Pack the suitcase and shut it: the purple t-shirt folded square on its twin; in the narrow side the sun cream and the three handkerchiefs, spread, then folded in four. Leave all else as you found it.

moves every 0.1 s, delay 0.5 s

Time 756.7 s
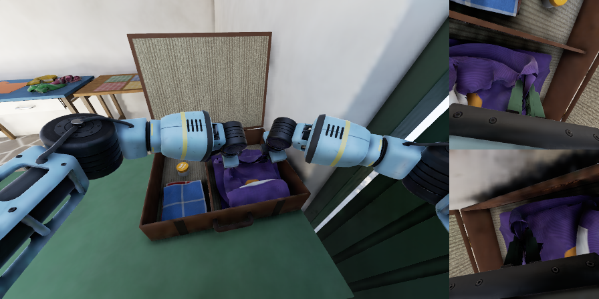C541 R542611363510586549523546414007e597553290 L494611356490588546482453587008e432545299 E500541

hold
R500499500 L500499500
R500498500 L500498500
R500498501e502499502 L500498500e498501502
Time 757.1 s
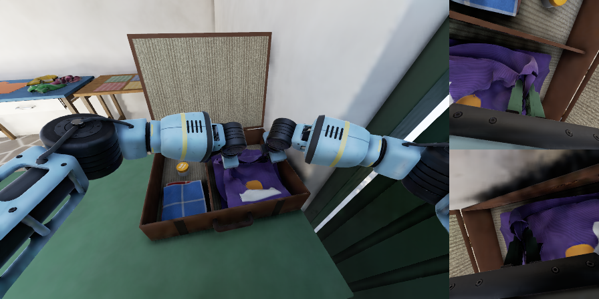C541 R542611363510586550523547414007e597553290 L493611356490588546482453586008e431545299 E500541

R500498500e504503503 Le496504504
Re505509504 L499500500e496508505
R500496501e505510504 Le495507505
Re504513504 Le496509505
R500499500e504514504 Le496511505
Re504512503 L500498501e497510504
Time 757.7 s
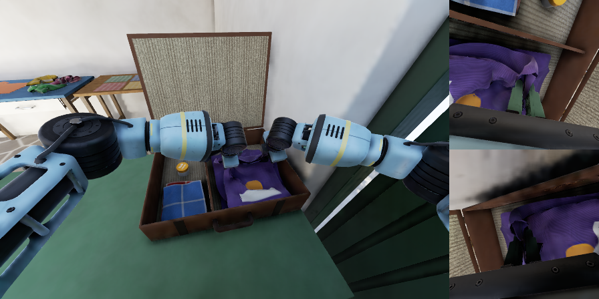C541 R542609363510586550523547415007e597552289 L494609356491588546482453586008e431544299 E500541

R500500500e503513503 Le497511503
R500499501e502511503 L500499501e498509503
Re502510502 Le498509502
R500500500e501508501 L500500500e498506502
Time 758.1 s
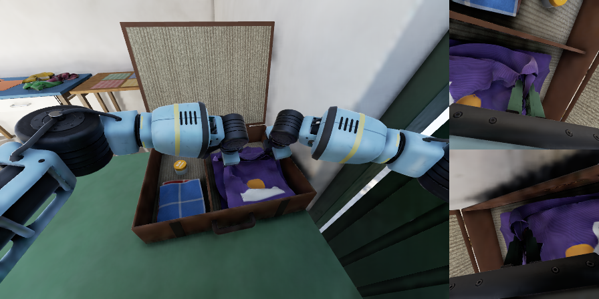C541 R542601358510586549523546414007e599548286 L494601351490588546482453586008e429539297 E500541

Re501505501 L500500500e500505500
R500502500
hold
hold
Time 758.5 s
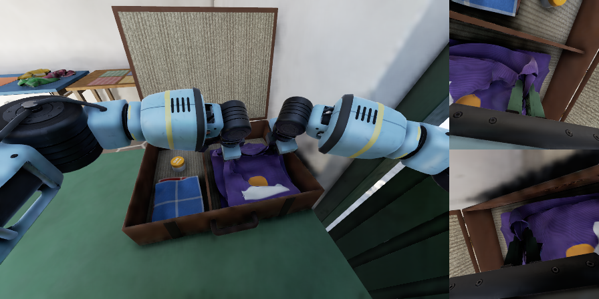C541 R542591354510586550522547414007e600544284 L494591347490588546482453586008e428534295 E500541

L500501500
hold
hold
R499501504501500500500 L499501505
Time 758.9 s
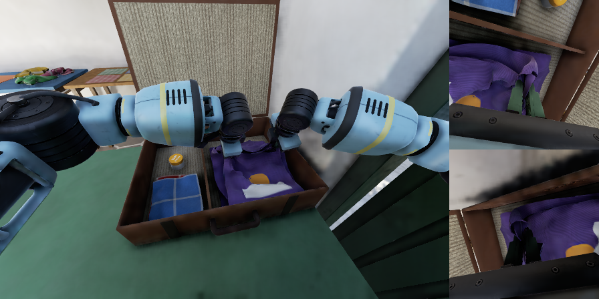C541 R542587353510586550523547414007e601542283 L494587346490588546482453586008e428532294 E500541

R498501509 L498502510501500500500
R497502514502500501500 L498502513502500500500
R496502516 L498503515
R497503517502499500500 L497503517502501501500
R496504517502499500500 L497504517502501501500
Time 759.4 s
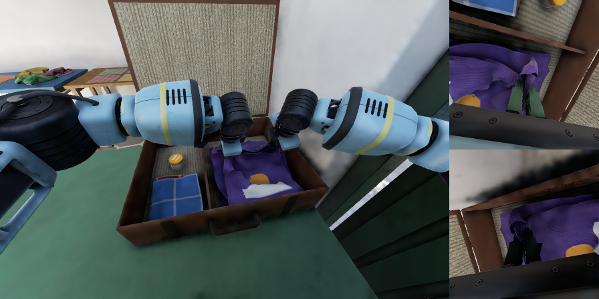C541 R542587353510586550522547414007e601542283 L494587346490588546482453586008e428532294 E500541

R497507515502500501500 L497507516503500500500
R497510515503500501500 L497510515503500500500
R497514515504500500500 L497514514503500501500
R497517514504500500500 L497517514504500501500
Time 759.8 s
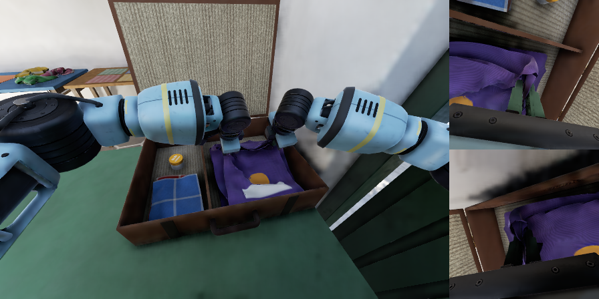C541 R541588358510585551522548415007e598543285 L493588351490588547482452586008e428534294 E500541

R497518514503500501500 L498519514504500501500
R497519514503500501500 L498519513503500501500e505509500
R497520514503500501500 L498520514503500500500e505509500
R497520514503500501500 L497520514503500500500
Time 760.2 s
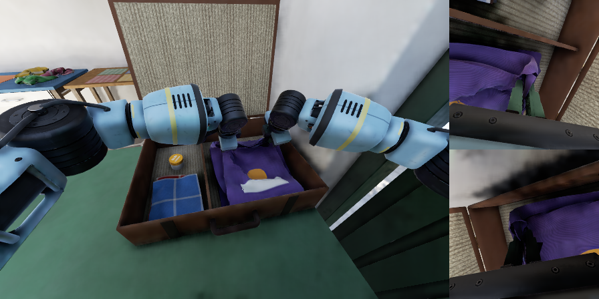C541 R539591365509584554523551417007e594545287 L491591358490586550483449584008e430536294 E500541

R498518513503500501500 L497519512503500500500
R498516510503499500500 L498515510503500500500
R499509505 L499509506
R500503502501500500500
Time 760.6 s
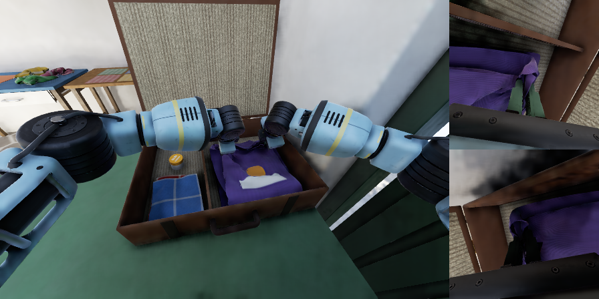C541 R538597371508582557523554419007e591550288 L490598364489584554484445582008e432541295 E500541

R500501500
hold
hold
hold
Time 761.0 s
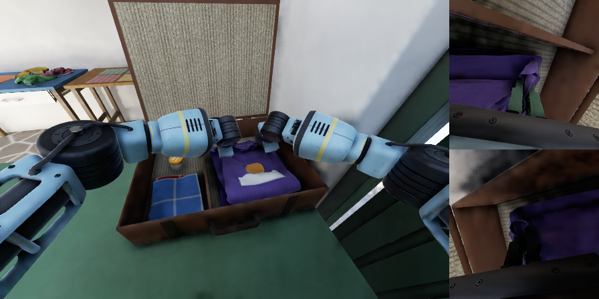C541 R537605376507579560522558421007e587555289 L489606369489581557484442580008e434546295 E500541

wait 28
R498505502 L498504502
R497507504 L497507504
R497506503 L497506503
L499503501500500501500
hold
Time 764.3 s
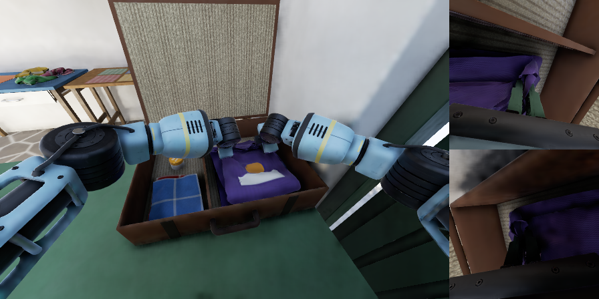C541 R537607377507579561523559422007e587555289 L489607370489581558484441579008e434547295 E500541

hold
R500503501500500500505 L499503502500500500510
L499503501499500500500
R500502501499500500505 L499502501
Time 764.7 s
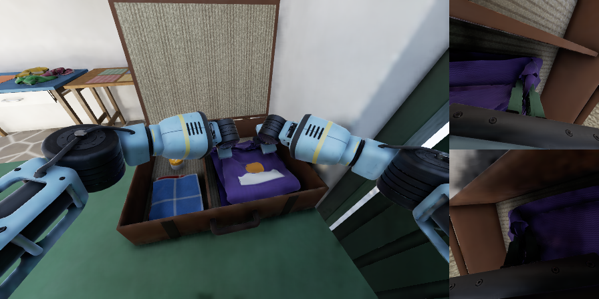C541 R536608378507579561523559422007e586556290 L488608371489581558484441579008e434548295 E500541

R500501501
R500501501500500500509 L500503499500500500509
hold
hold
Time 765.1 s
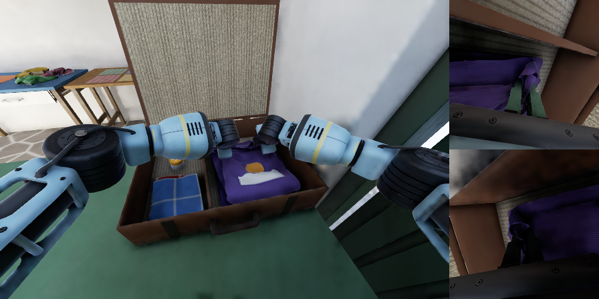C541 R536608378507579561523559422013e586556290 L488608371489581558484441579017e434548295 E500541

R500502501500500500500 L500503500499500501500
R500500504501500500500e498497501 L499502503500500501500
R499500508e496496501 L499502507501500501500
R498500511501500500500 L498502511
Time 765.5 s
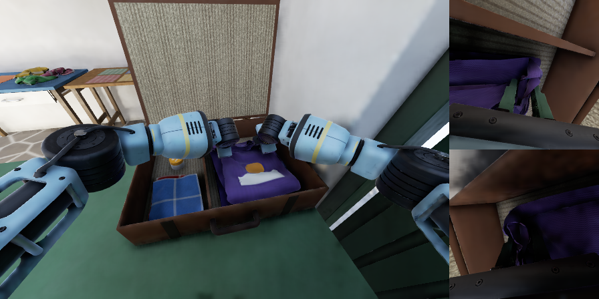C541 R536608378507579561522559422026e585556290 L488608372489580558483441579025e434547295 E500541

R497502515502500500500 L497503515501500501500
R496501518 L496503517
R497502518501499501500 L496503518501500500500
R496502518502499501500 L496504519502500500500
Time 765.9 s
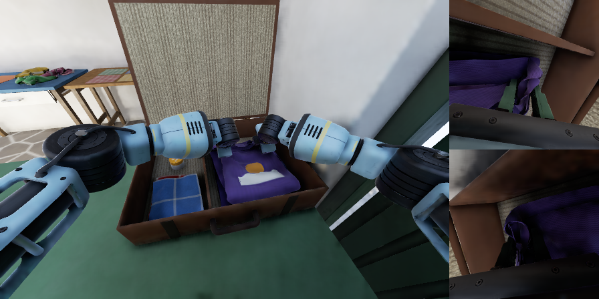C541 R536608379507578562522560423026e585556290 L488608373488580559484440578027e435548295 E500541

R496502518 L497504518
R497502517502500500500 L497504517502500501500
R497502514 L496505515
R498502510502500500500 L497505511
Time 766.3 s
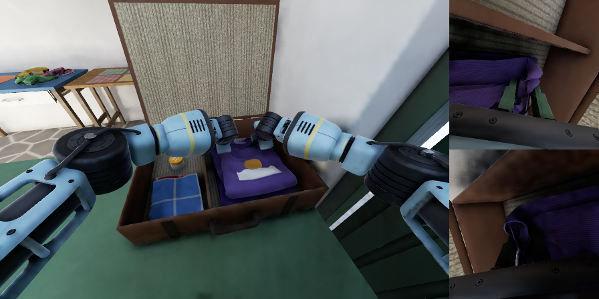C541 R534608385507577564522561424026e580556292 L486607378488579560484439578026e438549295 E500541

R499496506 L497499506501500500500
R500487502 L497489502
R500475499 L496477499e491481503
R501465496 L497465495e486475502
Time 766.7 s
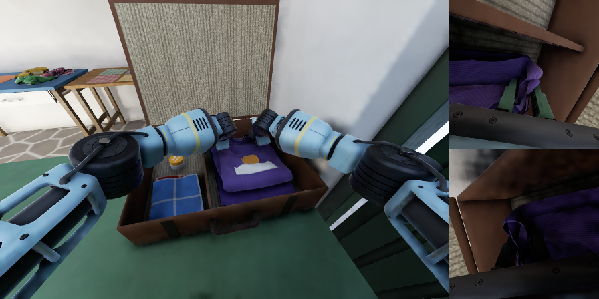C541 R533608392506575565523563425026e573557293 L485607385488578562485437576026e443551294 E500541

R504461491499500501503 L495461490500500500503e481475502
R506464487498499503507 L492464485499500500507e476476501
R511465483497498504500 L489465479498500500500e472475500
R516465479497498504503 L487464473497500500503e468474497
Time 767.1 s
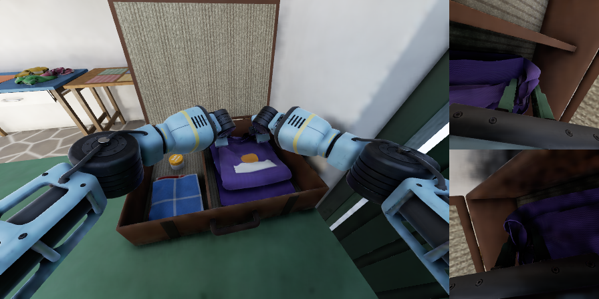C541 R533604393506575566523564426026e572556293 L484604386488577562485437576027e443551294 E500541

R520465475497499504500 L485464469e466473495
R520467474496499503504 L485467468498500500504
R500501499500500500500 L504504504500500500500
hold
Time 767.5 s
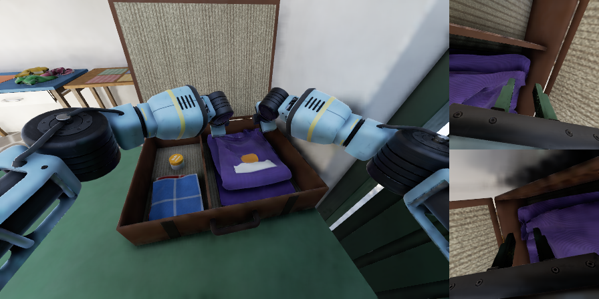C541 R535588389503576565521563425033e578548292 L481588381488577562485437576034e435540295 E500541

hold
R502502501499500500500
R501501500
R501501499 L502501499
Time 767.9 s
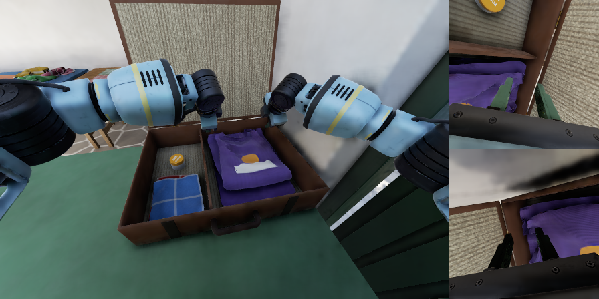C541 R538580384500577563521562424040e588544290 L476574370488579561484438577041e421529293 E500541

R501502492498501499500 L506503493497500500500
R502504483495501497500 L510504484495500499500
R501505473494501497500 L516506475494500499500
R501507467493502497497 L517508469493500499500
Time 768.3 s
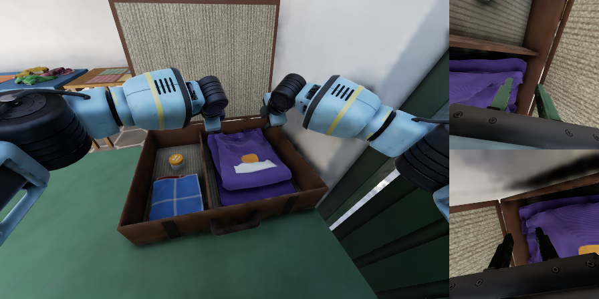C541 R537580383499578563521562424040e588544290 L478579374488579561484438577041e425532294 E500541

R503509464493502496497 L519510466492500499500e504500500
R504510462493501496500 L520511464493500498497e506499501
R505510461493501496500 L520511464493500499500e505500500
R505511462493502497500 L517512464492500499500e505504501
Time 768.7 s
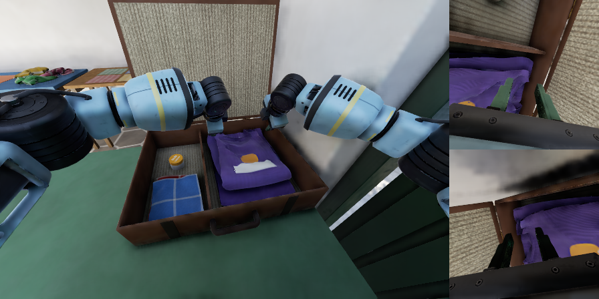C541 R538581378502580559522557421040e588544289 L481580369489581557484442580041e425532294 E500541

R506512463491501498500 L516513464491500498500e504505501
R508515463489500500500 L515515464490500498500
R509516463489500501500e516501490 L514516464490500498500
R510518463488501501500 L514518464489500498500
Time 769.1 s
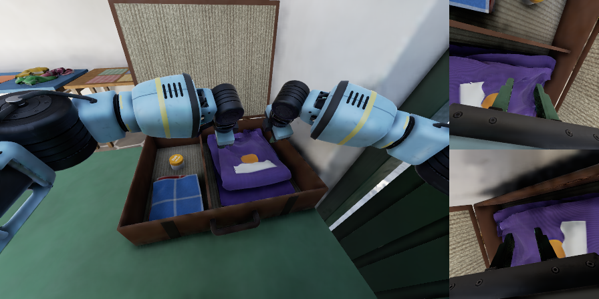C541 R539585364507585552523550416037e595544287 L489585357490587549483450585038e427533294 E500541

R508516468488501501500 L512515469489500498500
R506514475489500501500 L508512476490500498500
R504507487493500500500 L504507486493500499500
R501502496
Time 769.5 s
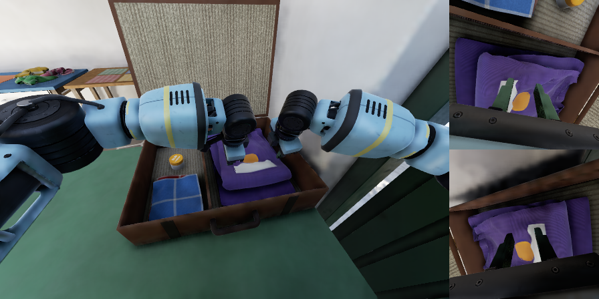C541 R542591346510591539522536410037e601545283 L497591339493593536482464591038e429534294 E500541

hold
R500500500
R500501500 L500501500
R500509501 L500509499
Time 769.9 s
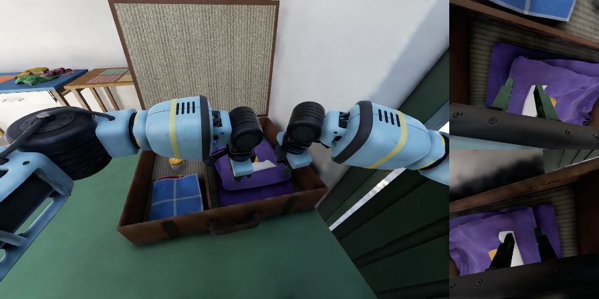C541 R546598333509597524521522405037e606547280 L502598327496598522481478596038e430539295 E500541

R500518503 L500517499
R499523503 L500522499
R499523503 L501522499
R500520502 L501520499e501507500
R500516500 L500515499
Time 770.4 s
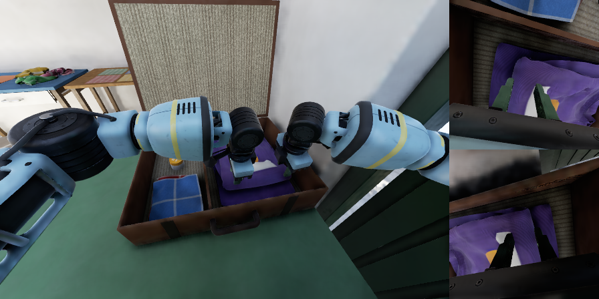C541 R546598333510597523521521404037e606547280 L502598326496598520481479596038e431540295 E500541

R500512500 L500511499
R499508500 L500509500
R500505500
hold
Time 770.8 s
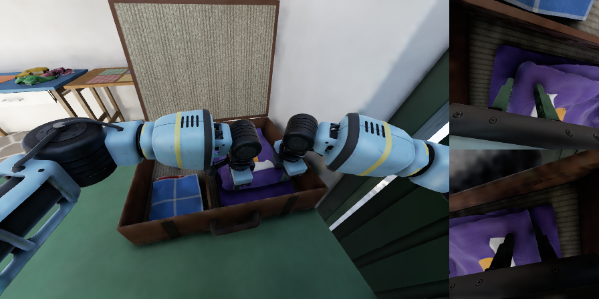C541 R545607334510597523521520404037e605551280 L502607326495598520481479596038e431545295 E500541

hold
R500501500500500500493 L500502500500500500493
hold
hold
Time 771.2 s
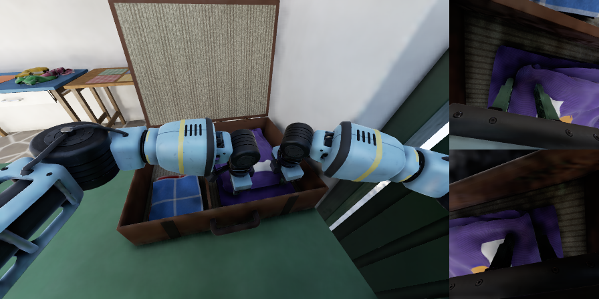C541 R545612334510597523521521404037e605554280 L502612326496598520481479596038e431546295 E500541

hold
R500501500499500500493 L500502499499500500493
L500502500
R500502501500500500493 L499503501499500500493
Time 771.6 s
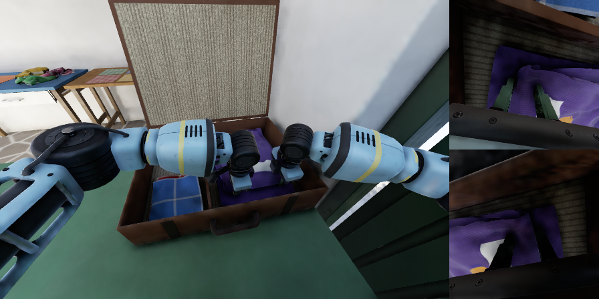C541 R545612334509597523521521405034e605554280 L502612326496598521481479596031e432547295 E500541

R500502502
R500503502500500500492 L499503502500500500492
hold
R500504502499500500493 L498504503499500500495
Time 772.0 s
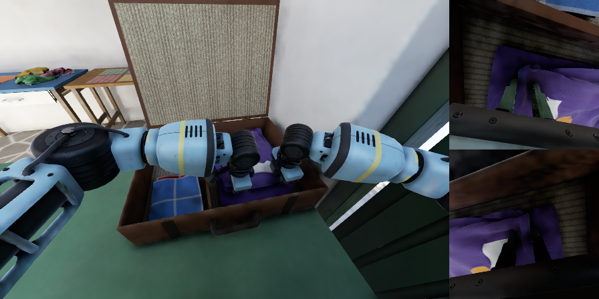C541 R545612334509597523521521404025e605554280 L502612326496598521481479596025e432547295 E500541

R500504503
R501505502499500499495
R501505502500500499495 L498505503
hold
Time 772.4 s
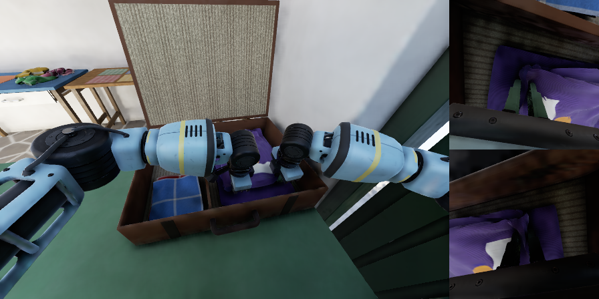C541 R545612334509597523521521405014e605554280 L502612326496598521481479596013e432547295 E500541

hold
hold
hold
hold
